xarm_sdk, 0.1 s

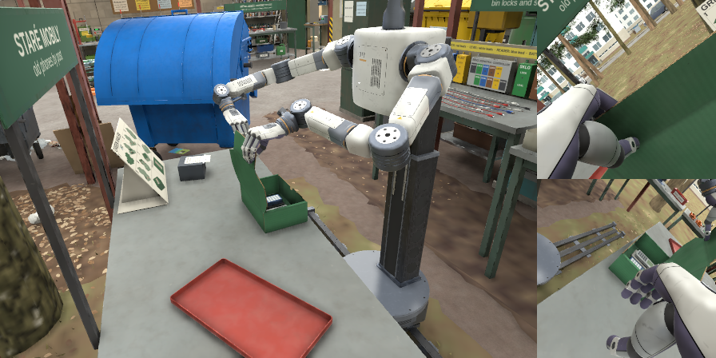R 508 -355 968, -3 14 -99, -22 96 14, 52, tips 15 13 124, 21 80 125, 4 80 126, -13 80 121, -28 83 109. L 616 48 1055, 49 0 -87, -87 1 -49, 0, tips 15 -38 124, 25 -50 124, 3 -51 124, -13 -51 122, -27 -55 109. Base. Camera 931 1050 1499, -31 -84 -45, -92 38 -6
right.set_servo_cartesian([508.2, -355.4, 967.8, 172.0, 0.2, -167.0])
right.set_gripper_position(460)
right.move_thumb(14.7, 13.1, 124.4)
right.move_index(20.9, 79.9, 125.3)
right.move_middle(3.6, 80.2, 125.6)
right.move_ring(-13.0, 80.3, 121.2)
right.move_little(-27.7, 82.9, 109.3)
left.set_servo_cartesian([615.5, 47.9, 1054.8, -150.4, 0.2, -90.3])
left.set_gripper_position(0)
left.move_thumb(15.4, -37.8, 123.9)
left.move_index(25.1, -50.3, 124.1)
left.move_middle(3.3, -50.7, 124.3)
left.move_ring(-12.8, -51.4, 121.7)
left.move_little(-27.0, -55.5, 109.1)
base.move(0.0, 0.0, 0.0)

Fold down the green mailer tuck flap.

right.set_servo_cartesian([508.8, -355.7, 967.3, 172.0, 0.2, -167.0])
right.set_gripper_position(461)
right.move_thumb(14.7, 13.0, 124.4)
right.move_index(20.8, 79.8, 125.2)
right.move_middle(3.7, 80.3, 125.5)
right.move_ring(-13.0, 80.4, 121.2)
right.move_little(-27.6, 82.3, 109.1)
left.set_servo_cartesian([627.8, 48.2, 1050.3, -140.9, 0.1, -89.8])
left.move_thumb(18.8, -70.2, 107.1)
left.move_index(20.1, -36.7, 117.2)
left.move_middle(4.2, -43.3, 119.9)
left.move_ring(-11.8, -45.7, 119.0)
left.move_little(-26.7, -52.9, 108.3)
base.move(0.0, 0.2, 0.0)
